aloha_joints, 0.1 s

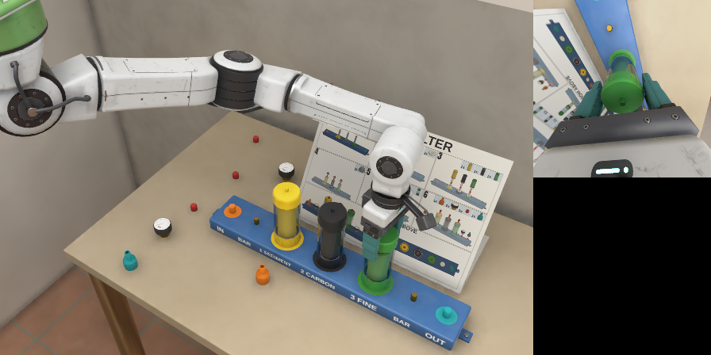R joints 30 75 89 60 -76 -84 -165, 593 -535 157, 0 0 -100, -96 27 0, 68. Torso joints 502. Base. Camera -144 -689 1002, 65 35 -68, 45 -89 -3
[0.517, 1.305, 1.547, 1.048, -1.328, -1.464, -2.875, 0.72, 0.502, 0.000, 0.000, 0.000]

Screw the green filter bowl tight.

[0.517, 1.306, 1.546, 1.047, -1.331, -1.464, -2.889, 0.60, 0.502, 0.000, 0.000, 0.000]
